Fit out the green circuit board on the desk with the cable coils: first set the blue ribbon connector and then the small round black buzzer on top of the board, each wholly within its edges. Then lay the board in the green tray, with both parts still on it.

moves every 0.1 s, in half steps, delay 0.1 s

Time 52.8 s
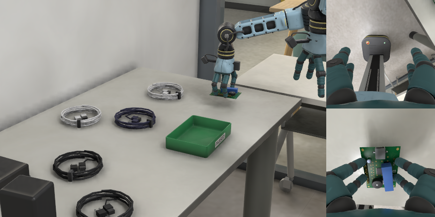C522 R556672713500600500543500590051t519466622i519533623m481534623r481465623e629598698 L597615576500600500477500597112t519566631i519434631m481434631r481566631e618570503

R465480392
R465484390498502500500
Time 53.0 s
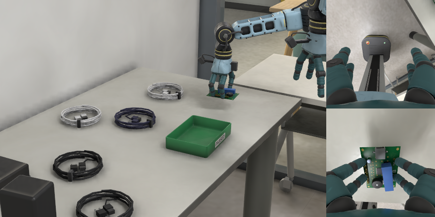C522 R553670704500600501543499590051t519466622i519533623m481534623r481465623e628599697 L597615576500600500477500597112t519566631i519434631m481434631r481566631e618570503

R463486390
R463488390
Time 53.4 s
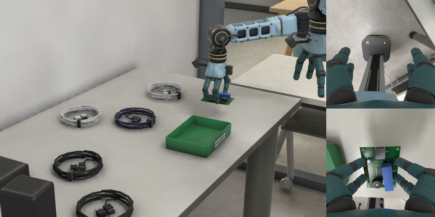C522 R546668686500600500544500590051t519466622i519533623m481534623r481465623e622604694 L597615576500600500477500597112t519566631i519434631m481434631r481566631e618570503

R465496390500502502500
R465496390
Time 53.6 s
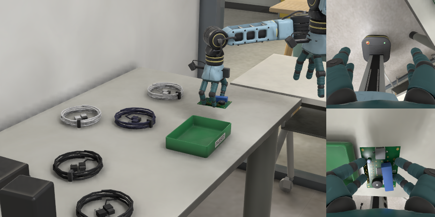C522 R542668677500600500545499589051t519466622i519533623m481534623r481465623e618607691 L597615576500600500477500597112t519566631i519434631m481434631r481566631e618570503

R463498392500502502500
R463500392500502500500
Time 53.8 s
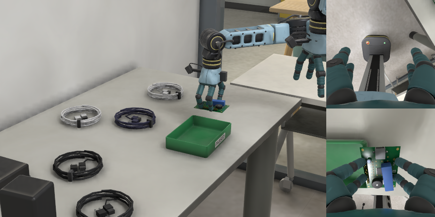C522 R539667668500600500545500589051t519466622i519533623m481534623r481465623e614610687 L597615576500600500477500597112t519566631i519434631m481434631r481566631e618570503

R464502396
R468504400
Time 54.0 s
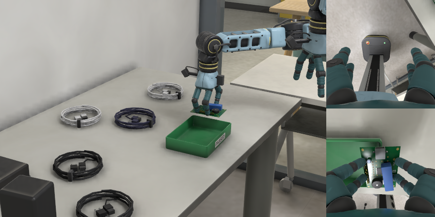C522 R536667659500600500546500589051t519466622i519533623m481534623r481465623e609612682 L597615576500600500477500597112t519566631i519434631m481434631r481566631e618570503

R472506413
R477506425
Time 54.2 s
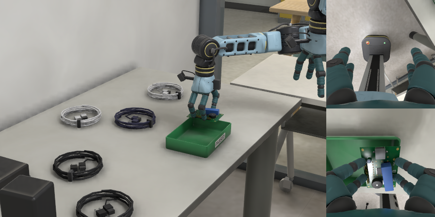C522 R532668650500600500546499589051t519466622i519533623m481534623r481465623e604614677 L597615576500600500477500597112t519566631i519434631m481434631r481566631e618570503

R483508444500502502500
R488508459
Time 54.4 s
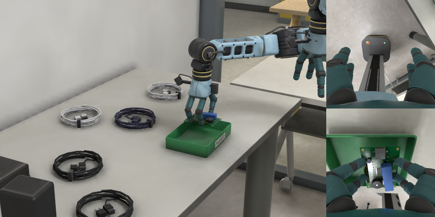C522 R530669643501600500546499589051t519466622i519533623m481534623r481465623e601615672 L597615576500600500477500597112t519566631i519434631m481434631r481566631e618570503

R494508475
hold
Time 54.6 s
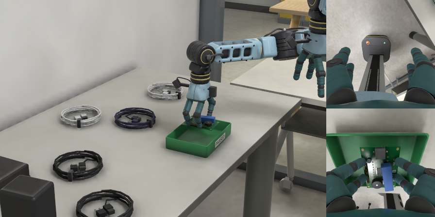C522 R529670639500600500547500588051t519466622i519533623m481534623r481465623e599616670 L597615576500600500477500597112t519566631i519434631m481434631r481566631e618570503

hold
hold
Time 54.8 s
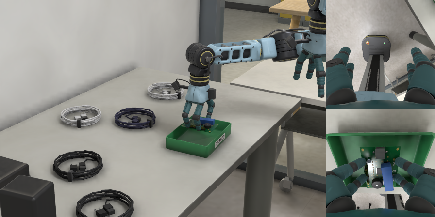C522 R528670638500600500547500588051t519466622i519533623m481534623r481465623e599616669 L597615576500600500477500597112t519566631i519434631m481434631r481566631e618570503

hold
R502496498
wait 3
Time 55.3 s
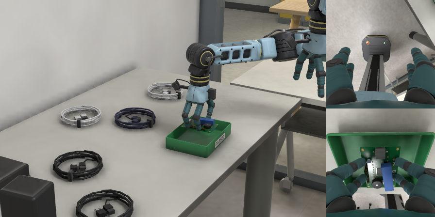C522 R528670638500600500547500588051t519466622i519533623m481534623r481465623e599616669 L597615576500600500477500597112t519566631i519434631m481434631r481566631e618570503

R502504500
R502512500
R502524500
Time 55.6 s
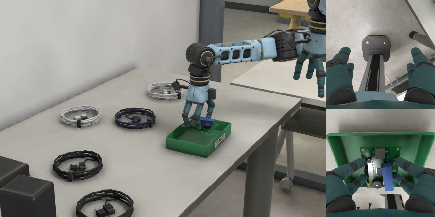C522 R528670638500600500547500588051t519466622i519533623m481534623r481465623e599616669 L597615576500600500477500597112t519566631i519434631m481434631r481566631e618570503

R502534498
R502540498
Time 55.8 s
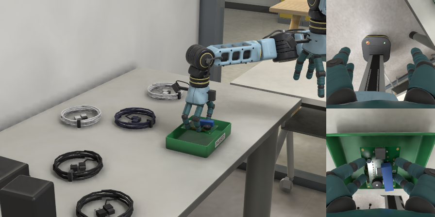C522 R528672638500600500547500588051t519466622i519533623m481534623r481465623e599617668 L597615576500600500477500597112t519566631i519434631m481434631r481566631e618570503

R504540500
R502534500
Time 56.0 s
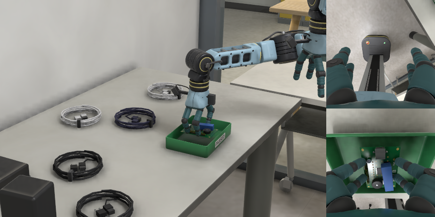C522 R528676638500600500547500588051t519466622i519533623m481534623r481465623e599618668 L597615576500600500477500597112t519566631i519434631m481434631r481566631e618570503

R504528500
R502522498
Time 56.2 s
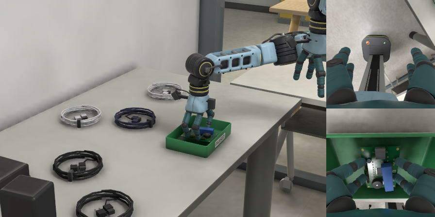C522 R528679638500600500547500588051t519466622i519533623m481534623r481465623e599619667 L597615576500600500477500597112t519566631i519434631m481434631r481566631e618570503

R502514498
R502506498
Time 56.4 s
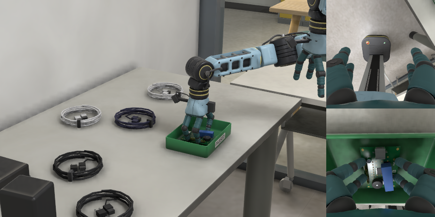C522 R528682638500600500547500588051t519466622i519533623m481534623r481465623e599620667 L597615576500600500477500597112t519566631i519434631m481434631r481566631e618570503

hold
Rt500507499i500486496r500516497
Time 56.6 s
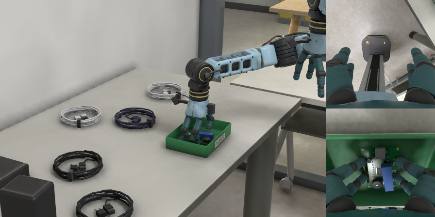C522 R528683638500600500547500588051t519466622i519533623m481534623r481465623e599620667 L597615576500600500477500597112t519566631i519434631m481434631r481566631e618570503

hold
hold
Rt500503499i500493498m500492498r500508498
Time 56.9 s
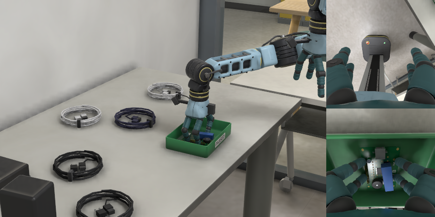C522 R528683638500600500547500588051t519466622i519533623m481534623r481465623e599620667 L597615576500600500477500597112t519566631i519434631m481434631r481566631e618570503

R502494500t500500499i500500501m500500501r500500499
R502492500t500498505i500502505m500502505r500498505
R502490498t500499502i500501502m500501502r500499502
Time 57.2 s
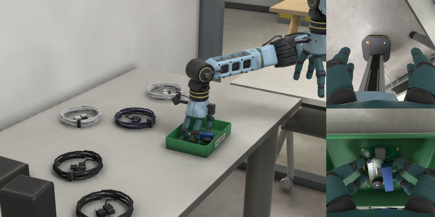C522 R528683638500600500547500588051t519466622i519534623m481534623r481464623e599620667 L597615576500600500477500597112t519566631i519434631m481434631r481566631e618570503

R502488498t500497507i500502506m500502506r500498507
R502484498t500497506i500503506m500503506r500497506
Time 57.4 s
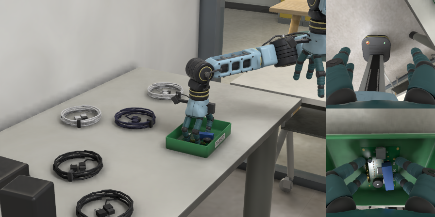C522 R528682638500600500547500588054t519465625i519535626m481535626r481463625e599620667 L597615576500600500477500597112t519566631i519434631m481434631r481566631e618570503

R502472500t500495505i500506505m500505505r500496505
R504456500t500495503i500506503m500505503r500496503
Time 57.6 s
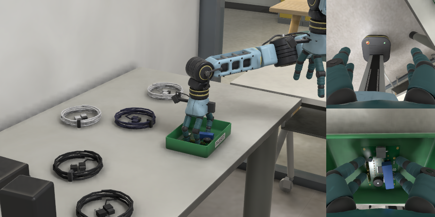C522 R528681638500600500547500588057t519463629i519536629m481537629r481461629e599620667 L597615576500600500477500597112t519566631i519434631m481434631r481566631e618570503

R508432499t500495501i500505501m500505501r500497501
R512408497i500504500r500497500
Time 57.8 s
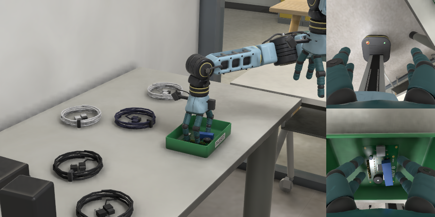C522 R528678638500600500547500588064t519460631i519540631m481540631r481459631e599619668 L597615576500600500477500597112t519566631i519434631m481434631r481566631e618570503

R522392498
R536388498
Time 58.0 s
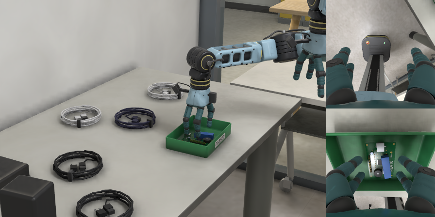C522 R529671638499600500547500588069t519457631i519542631m481542631r481457631e599616669 L597615576500600500477500597112t519566631i519434631m481434631r481566631e618570503

R560406498m500501500
R579430498
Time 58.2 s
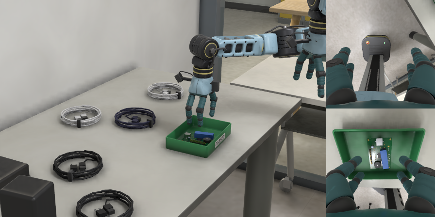C522 R531662638499600500547500588070t519457631i519543631m481543631r481456631e600614672 L597615576500600500477500597112t519566631i519434631m481434631r481566631e618570503

R581460498
R568482499
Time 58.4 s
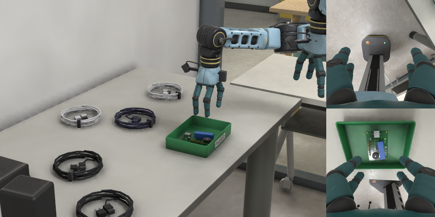C522 R537655638499600500547500588071t519457631i519544631m481543631r481456631e603612677 L597615576500600500477500597112t519566631i519434631m481434631r481566631e618570503

R543496496
R522500496
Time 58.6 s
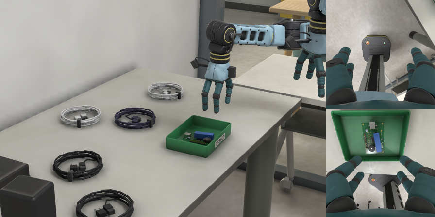C522 R543653638498600501547500588071t519457631i519544631m481543631r481456631e606611680 L597615576500600500477500597112t519566631i519434631m481434631r481566631e618570503

hold
hold
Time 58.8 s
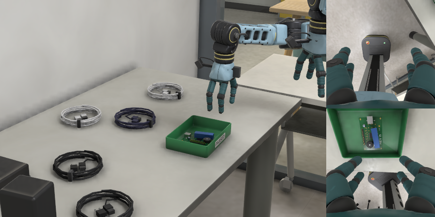C522 R546653637499600500547500588071t519457631i519544631m481543631r481456631e607611682 L597615576500600500477500597112t519566631i519434631m481434631r481566631e618570503

hold
hold
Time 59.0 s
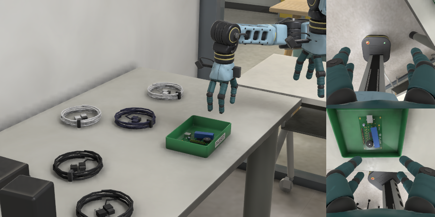C522 R546653637500600500547500588071t519457631i519544631m481543631r481456631e607611682 L597615576500600500477500597112t519566631i519434631m481434631r481566631e618570503

hold
R502500498
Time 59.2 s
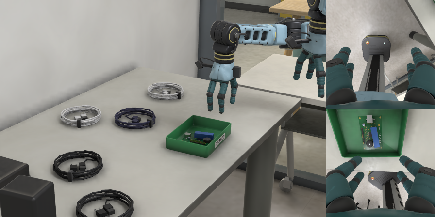C522 R546653637500600500547500588071t519457631i519544631m481543631r481456631e607611682 L597615576500600500477500597112t519566631i519434631m481434631r481566631e618570503

hold
R502500500
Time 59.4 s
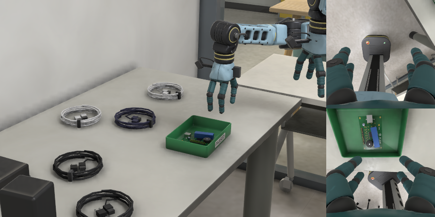C522 R546653637500600500547500588071t519457631i519544631m481543631r481456631e607611682 L597615576500600500477500597112t519566631i519434631m481434631r481566631e618570503

hold
hold
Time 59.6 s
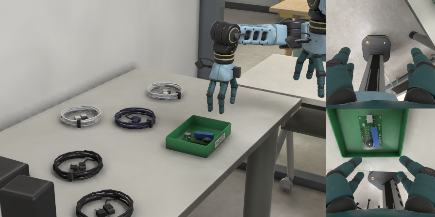C522 R546653637500600500547500588071t519457631i519544631m481543631r481456631e607611682 L597615576500600500477500597112t519566631i519434631m481434631r481566631e618570503

done
